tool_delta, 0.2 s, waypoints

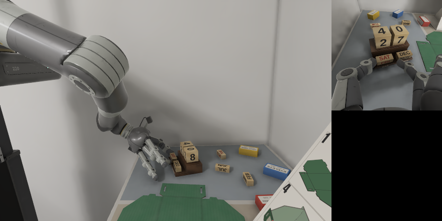R -16 356 681, 82 56 -13, -14 -2 -99, 55, tips 0 -40 176, 30 125 157, 0 38 178, -30 125 157. Base. Camera 392, -2 24 97, 100 6 0

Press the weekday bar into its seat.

R561510430500500500514t500493499i500500500m500507500r500501500 B501500500
